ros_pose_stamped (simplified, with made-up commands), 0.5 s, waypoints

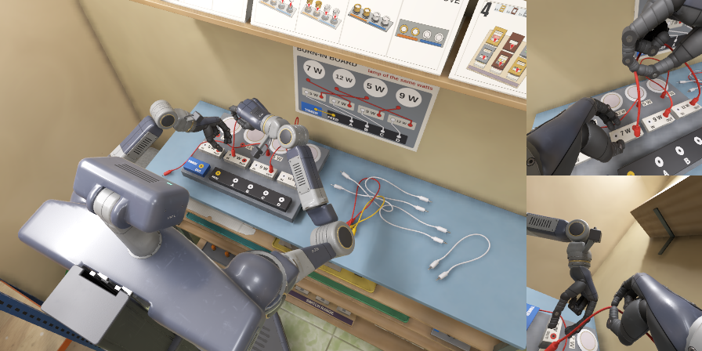R 550 133 240, 17 65 -74, 20 71 67, 0, tips 17 39 107, 19 52 109, 7 45 63, -10 43 56, -22 42 51. L 510 181 136, -12 -48 -87, -99 4 12, 24, tips 15 -27 125, 24 -67 125, 6 -66 125, -10 -40 66, -22 -39 59. Base. Camera -112 -419 1202, 44 33 -83, 47 -88 -9
right_pose: {position: {x: 0.5502, y: 0.1333, z: 0.2404}, orientation: {x: 0.124, y: 0.924, z: 0.358, w: 0.046}}
right_gripper: {position: 0.0000}
right_thumb: {thumb_x: 0.0173, thumb_y: 0.0388, thumb_z: 0.1074}
right_index: {index_x: 0.0191, index_y: 0.0517, index_z: 0.1085}
right_middle: {middle_x: 0.0065, middle_y: 0.0449, middle_z: 0.0628}
right_ring: {ring_x: -0.0100, ring_y: 0.0431, ring_z: 0.0559}
right_little: {little_x: -0.0219, little_y: 0.0419, little_z: 0.0511}
left_pose: {position: {x: 0.5096, y: 0.1808, z: 0.1364}, orientation: {x: 0.681, y: -0.686, z: 0.131, w: 0.220}}
left_gripper: {position: 0.0244}
left_thumb: {thumb_x: 0.0146, thumb_y: -0.0270, thumb_z: 0.1247}
left_index: {index_x: 0.0240, index_y: -0.0667, index_z: 0.1254}
left_middle: {middle_x: 0.0063, middle_y: -0.0661, middle_z: 0.1250}
left_ring: {ring_x: -0.0100, ring_y: -0.0403, ring_z: 0.0660}
left_little: {little_x: -0.0216, little_y: -0.0389, little_z: 0.0595}
base: {forward: 0.0000, left: 0.0000, turn_left: 0.000}

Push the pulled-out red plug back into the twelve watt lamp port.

right_pose: {position: {x: 0.5501, y: 0.1333, z: 0.2403}, orientation: {x: 0.124, y: 0.924, z: 0.358, w: 0.046}}
right_thumb: {thumb_x: 0.0180, thumb_y: 0.0476, thumb_z: 0.1021}
right_index: {index_x: 0.0209, index_y: 0.0434, index_z: 0.1029}
right_middle: {middle_x: 0.0065, middle_y: 0.0446, middle_z: 0.0634}
right_ring: {ring_x: -0.0104, ring_y: 0.0427, ring_z: 0.0558}
right_little: {little_x: -0.0213, little_y: 0.0411, little_z: 0.0514}
left_pose: {position: {x: 0.5030, y: 0.1651, z: 0.1348}, orientation: {x: 0.685, y: -0.681, z: 0.112, w: 0.234}}
left_thumb: {thumb_x: 0.0147, thumb_y: -0.0270, thumb_z: 0.1247}
left_index: {index_x: 0.0239, index_y: -0.0669, index_z: 0.1251}
left_ring: {ring_x: -0.0100, ring_y: -0.0402, ring_z: 0.0656}
left_little: {little_x: -0.0211, little_y: -0.0392, little_z: 0.0595}
